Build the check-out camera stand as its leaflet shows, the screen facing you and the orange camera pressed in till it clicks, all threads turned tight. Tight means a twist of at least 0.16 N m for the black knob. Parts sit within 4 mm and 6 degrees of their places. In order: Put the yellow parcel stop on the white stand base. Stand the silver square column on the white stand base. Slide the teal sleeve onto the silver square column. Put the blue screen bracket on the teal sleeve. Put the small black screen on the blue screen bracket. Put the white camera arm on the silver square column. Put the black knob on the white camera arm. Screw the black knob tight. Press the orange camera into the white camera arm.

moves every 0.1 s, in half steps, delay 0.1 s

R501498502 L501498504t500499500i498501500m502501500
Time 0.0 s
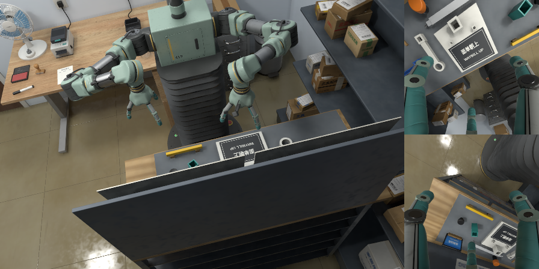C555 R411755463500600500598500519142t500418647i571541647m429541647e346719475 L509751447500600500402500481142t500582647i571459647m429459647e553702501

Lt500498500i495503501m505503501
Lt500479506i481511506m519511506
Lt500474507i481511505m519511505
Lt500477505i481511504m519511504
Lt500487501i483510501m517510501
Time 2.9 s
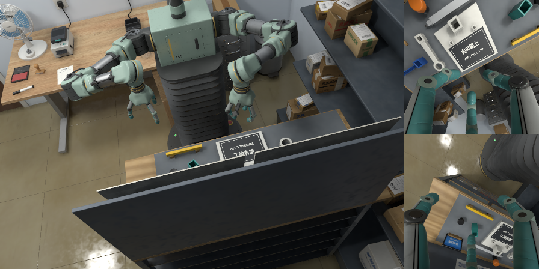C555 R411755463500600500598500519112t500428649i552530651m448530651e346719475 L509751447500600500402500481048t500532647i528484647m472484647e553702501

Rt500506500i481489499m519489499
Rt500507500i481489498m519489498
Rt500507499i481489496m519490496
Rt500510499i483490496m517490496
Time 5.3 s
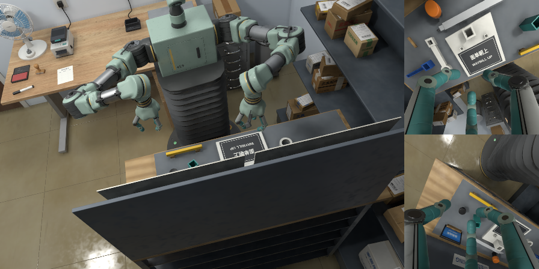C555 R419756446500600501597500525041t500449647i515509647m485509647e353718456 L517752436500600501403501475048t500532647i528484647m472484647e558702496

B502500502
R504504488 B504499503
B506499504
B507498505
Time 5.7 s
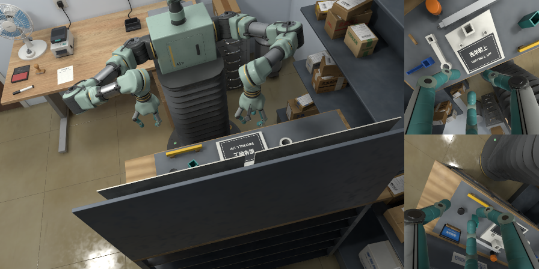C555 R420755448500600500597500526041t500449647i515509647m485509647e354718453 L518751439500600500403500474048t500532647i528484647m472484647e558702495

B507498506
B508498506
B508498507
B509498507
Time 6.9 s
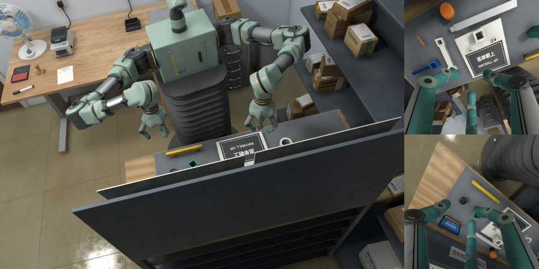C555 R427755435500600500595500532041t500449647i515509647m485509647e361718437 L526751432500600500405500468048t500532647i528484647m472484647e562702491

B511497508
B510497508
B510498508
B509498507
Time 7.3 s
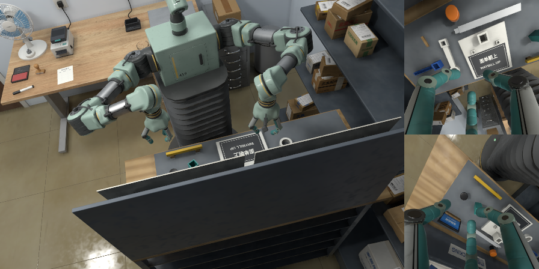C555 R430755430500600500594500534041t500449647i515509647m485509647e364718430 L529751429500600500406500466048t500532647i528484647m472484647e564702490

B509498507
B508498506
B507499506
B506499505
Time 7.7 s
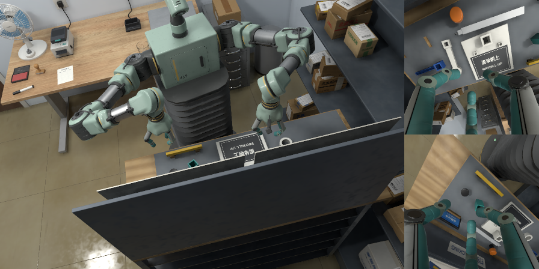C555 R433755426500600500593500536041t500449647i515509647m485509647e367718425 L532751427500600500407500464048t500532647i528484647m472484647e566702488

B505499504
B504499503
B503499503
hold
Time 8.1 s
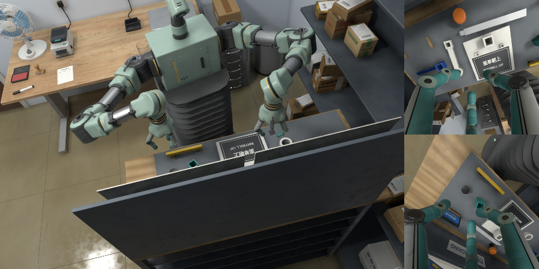C555 R434755423500600500593500537041t500449647i515509647m485509647e368718422 L534751426500600500407500463048t500532647i528484647m472484647e567702488

hold
B501500500
B502500501
B502500502
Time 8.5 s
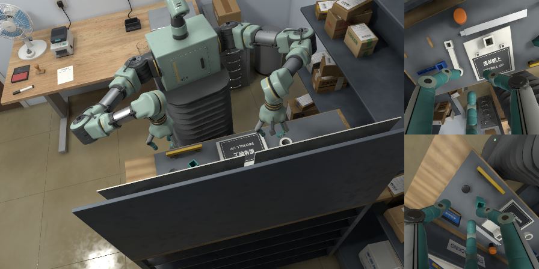C555 R435755423500600500593500537041t500449647i515509647m485509647e369718421 L534751426500600500407500463048t500532647i528484647m472484647e567702487

B503499503
B504499503
B505499503
B505499504
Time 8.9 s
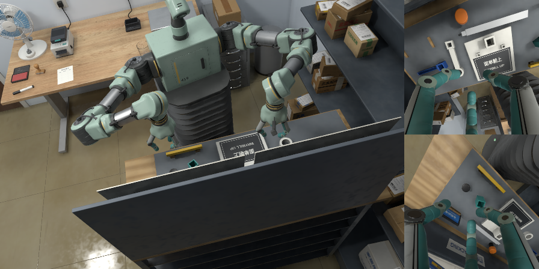C555 R436755422500600500592500538041t500449647i515509647m485509647e370718419 L535751425500600500407500462048t500532647i528484647m472484647e567702487

B505499504
B505499504
B505499503
B504499504
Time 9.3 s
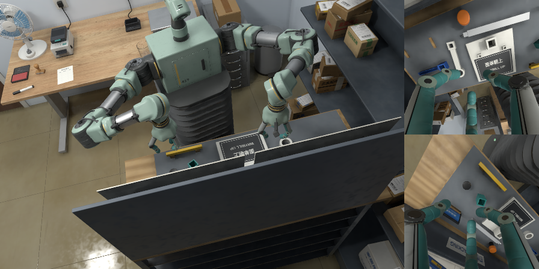C555 R437755419500600500592500539041t500449647i515509647m485509647e371718416 L536751424500600500408500461048t500532647i528484647m472484647e568702486

B503499503
B503499502
hold
hold
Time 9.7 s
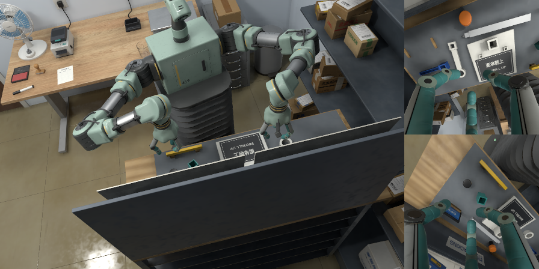C555 R439755418500600500592500540041t500449647i515509647m485509647e373718414 L538751423500600500408500460048t500532647i528484647m472484647e569702485

hold
hold
R518506496500488500500 L480508509500490500500
R539518484500472500500 L457522515500480500500
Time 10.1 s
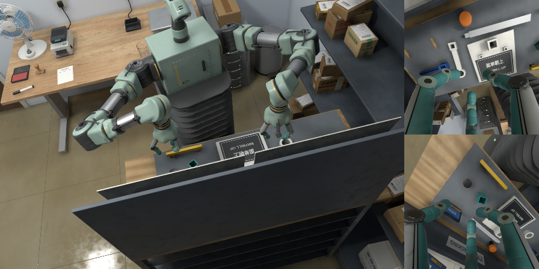C555 R439755418500600500592500540041t500449647i515509647m485509647e373718414 L538751423500600500408500460048t500532647i528484647m472484647e569702485

R568534470500452500500 L420542526500466500500
R589544458500438500500 L395558534500454500500
R604554451500428500500 L375570544500444500500
R609558449497422499500 L364576547500438500500
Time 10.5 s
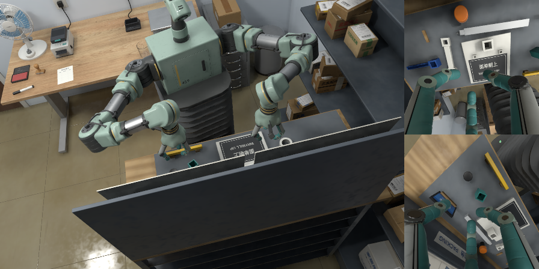C555 R449760412500600501578500562041t500449647i515509647m485508647e384720410 L525758426501600501417501444048t500532647i528484647m472484647e567709481

R608558452497424499500 L356578548500436500500
R601554456497428499500 L354578549499434503500
R583544465499442498500 L352578550499434503500e431588429
R561532474499456498500 L354580549499434503500e418594429
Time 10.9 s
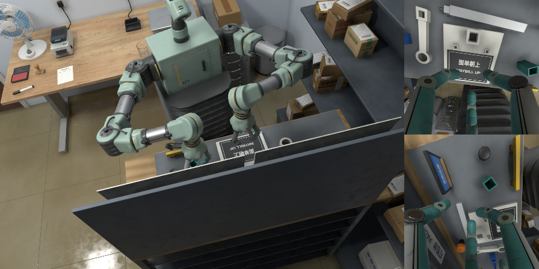C555 R465769405499600501550500586041t500449647i515509647m485509647e396721408 L505769433501600500438501421048t500532647i528484647m472484647e562717473

R535518486499474498500 L354580549500434500500e405596429
R517508494497486499500 L354580549500434500500e393598436
L354580549500434500500
R501498502 L356580548501436502500
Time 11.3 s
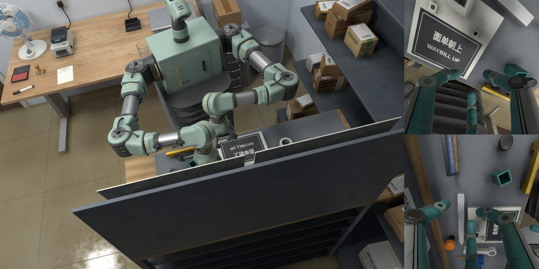C555 R472773401500600501532499595041t500449647i515509647m485509647e403723408 L482783440501600500471500404048t500532647i528484647m472484647e547732462

L363576546501438502500
L377570543501444502500
L402556534498454501500
L429540527498466501500
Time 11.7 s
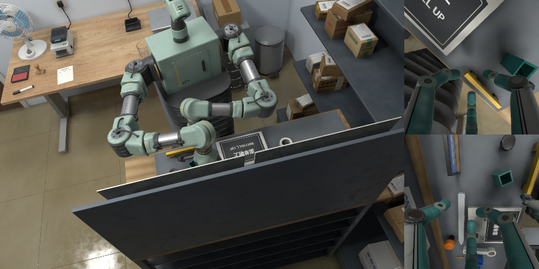C555 R472773401500600500532500595041t500449647i515509647m485509647e403723408 L457797448500600501508501400048t500532647i528484647m472484647e524749454

L459522516
hold
hold
hold
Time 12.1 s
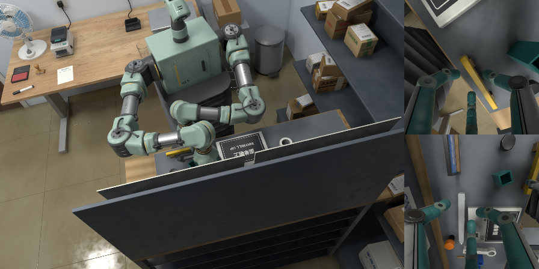C555 R472773401500600500532500595041t500449647i515509647m485509647e403723408 L450801450500600500520500402048t500532647i528484647m472484647e519752454

hold
hold
L501512502t500495500i495502500m505503500
L501528502e505506502
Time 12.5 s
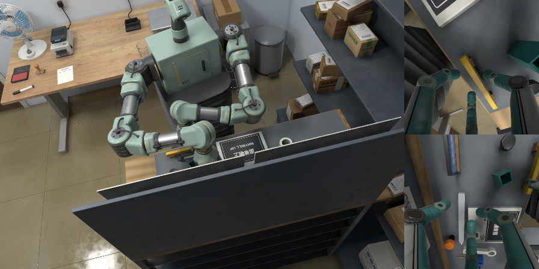C555 R473773401500600500532500595041t500449647i515509647m485509647e403723408 L450801450500600500520500402048t500532647i528484647m472484647e519752454

L501540504t500495500i495503500
L503538503t500495500i495503500m505503500
L501526504t500495500i496503500m505503500
Lt500495500i495503500m505503500
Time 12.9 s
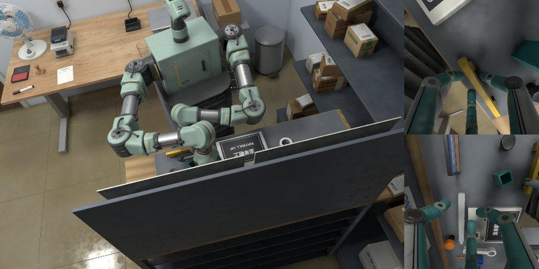C555 R472773401500600500532500595041t500449647i515509647m485509647e403723408 L450807450500600500519500402032t500524647i521488647m479488647e519755455

Lt500495500i495503500m505503500
Lt500495500i495503500m505503500
Lt500495500i495503500m505503500
Lt500495500i495503500m505503500
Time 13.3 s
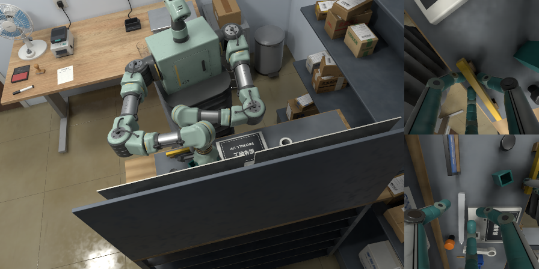C555 R472773401500600500532500595041t500449647i515509647m485509647e403723408 L450808450500600500520500402021t500519647i516490647m484491647e519755455

Lt500500499i494504499m501500499
Lt500500499i494504499m500500499
Lt500487494i486510491m514509492
Lt500476488i474516480m527516482
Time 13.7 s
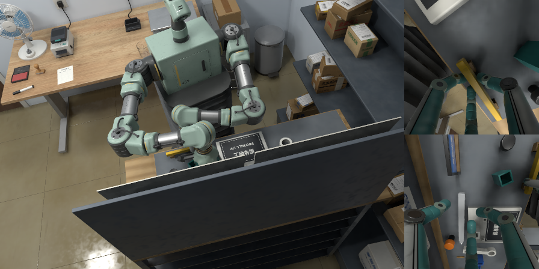C555 R473773401500600500532500595041t500449647i515509647m485509647e403723408 L450808450500600500520500402018t500519647i513491648m486491647e519755455

Lt500469481i467521469m534521471
Li474519475m527519475
hold
Lt500471482
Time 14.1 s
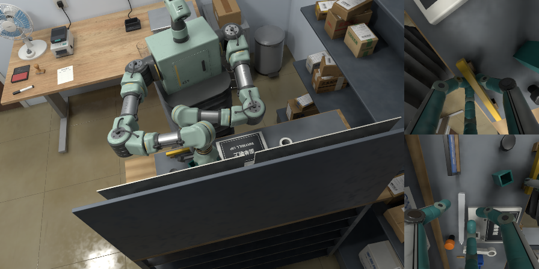C555 R472773401500600500532500595041t500449647i515509647m485509647e403723408 L450808450500600500520500402007t500516646i505493643m495493643e519755455

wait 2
L501480504
L507466502
L528454496
L558456490
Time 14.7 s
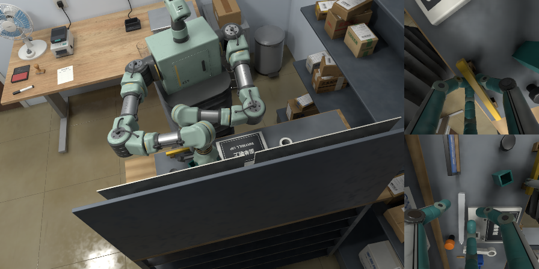C555 R472773401500600500532500595041t500449647i515509647m485509647e403723408 L450806450500600500519500402007t500516646i505492643m495492643e519754454

L605462485502498499500
L643466478
L668470471
L678472463
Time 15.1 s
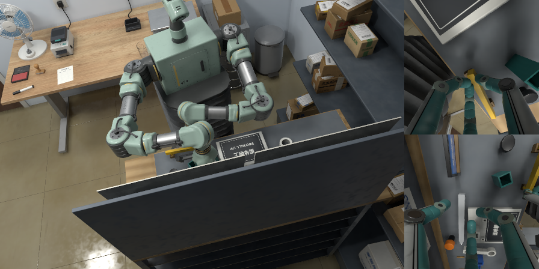C555 R472773401500600500532500595041t500449647i515509647m485509647e403723408 L460801448500600500519500402001t500510644i505495643m495494643e531749456

L668478458t500482488i475514478m526515477
L655480452t500506505i504497505m496498504e614476566
L610486464t500504505i503498505m498499504e579486551
L563492480i501499503m499499503e542490528
